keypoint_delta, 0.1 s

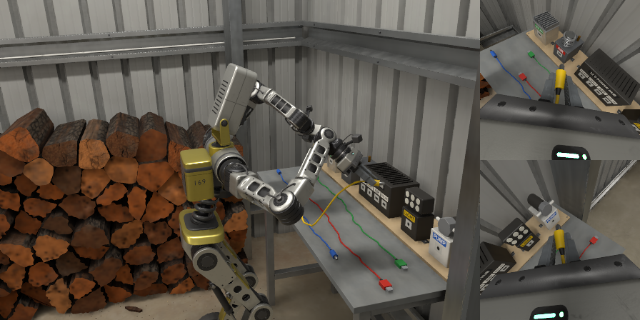R 409 582 1313, 71 63 -33, -42 0 -91, 18. L 311 582 1760, 50 63 59, 77 0 -64, 18. Base. Camera 882, -2 35 94, 100 5 0

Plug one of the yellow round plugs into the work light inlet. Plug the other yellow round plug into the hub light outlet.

R488508511500501514521501543 L494509482505499490537499471 B500500500
